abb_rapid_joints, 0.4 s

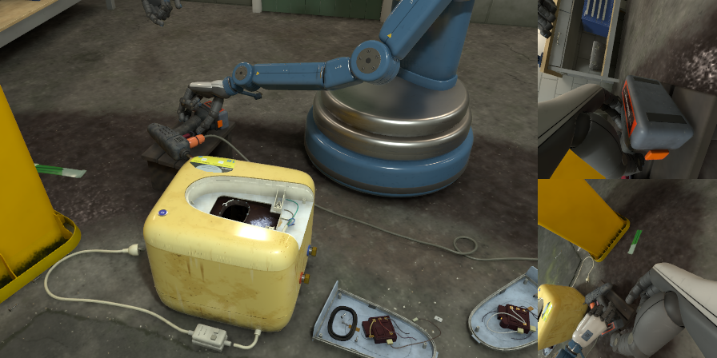R joints -31 67 26 83 116 -67 31, 516 -658 490, 3 91 -41, 71 -30 -64, 43, tips 21 22 177, 21 111 178, 9 62 105, -14 57 94, -31 55 85. L joints 31 -10 -78 58 -12 -26 2, 622 -381 197, 63 -6 -77, -8 99 -14, 64, tips 22 -23 177, 34 -109 178, 9 -109 177, -14 -58 93, -31 -56 82. Torso joints 6. Camera 1330 916 1076, -50 -61 -61, -77 63 0
T_ROB_R: MoveAbsJ [-31.5,67.0,26.1,82.6,116.1,-67.5,31.1], vmax, fine, tool0;
T_ROB_R: g_MoveTo 42.9;
T_ROB_R: Set_thumb [21.4,22.1,176.7];
T_ROB_R: Set_index [21.5,110.9,177.9];
T_ROB_R: Set_middle [8.9,61.6,105.1];
T_ROB_R: Set_ring [-13.8,57.5,93.5];
T_ROB_R: Set_little [-30.6,55.2,84.6];
T_ROB_L: MoveAbsJ [30.9,-9.7,-77.9,58.1,-11.8,-25.5,1.7], vmax, fine, tool0;
T_ROB_L: g_MoveTo 64.1;
T_ROB_L: Set_thumb [21.9,-23.4,176.6];
T_ROB_L: Set_index [34.1,-109.0,177.9];
T_ROB_L: Set_middle [9.1,-108.7,177.5];
T_ROB_L: Set_ring [-13.9,-57.5,93.3];
T_ROB_L: Set_little [-30.7,-56.4,82.2];
Set_torso [6.4];

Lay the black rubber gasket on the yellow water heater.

T_ROB_R: Set_thumb [21.6,21.6,176.7];
T_ROB_R: Set_index [21.5,111.6,177.9];
T_ROB_R: Set_middle [8.9,62.0,104.3];
T_ROB_R: Set_ring [-13.9,57.5,93.7];
T_ROB_R: Set_little [-30.1,55.4,83.8];
T_ROB_L: MoveAbsJ [34.0,-8.6,-82.5,60.3,-10.9,-27.6,6.9], vmax, fine, tool0;
T_ROB_L: g_MoveTo 64.4;
T_ROB_L: Set_thumb [21.9,-22.7,176.3];
T_ROB_L: Set_index [34.0,-109.4,177.9];
T_ROB_L: Set_middle [9.0,-108.8,177.4];
T_ROB_L: Set_ring [-13.9,-57.6,92.8];
T_ROB_L: Set_little [-30.5,-55.4,84.6];
